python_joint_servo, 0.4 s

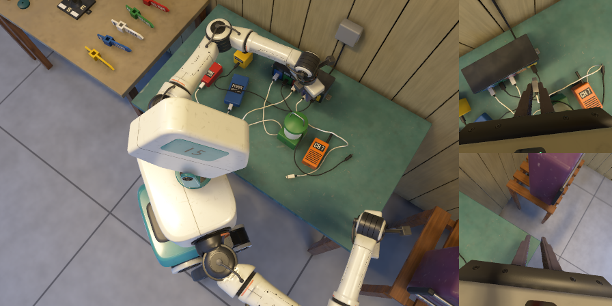R joints 93 60 -82 106 -105 95 77, 515 -349 919, 28 -18 -94, -55 -83 0, 28. L joints 96 39 -89 90 -96 89 64, 557 213 902, 20 5 -98, 23 -97 0, 16. Torso joints 277. Base. Camera 80 -297 2095, 10 32 -94, 93 -37 -3
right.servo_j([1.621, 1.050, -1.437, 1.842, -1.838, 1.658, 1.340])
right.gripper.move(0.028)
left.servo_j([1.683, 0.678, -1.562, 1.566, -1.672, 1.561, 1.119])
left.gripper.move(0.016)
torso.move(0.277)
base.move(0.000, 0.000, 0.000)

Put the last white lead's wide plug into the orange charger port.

left.servo_j([1.605, 0.723, -1.602, 1.618, -1.746, 1.529, 1.413])
left.gripper.move(0.000)
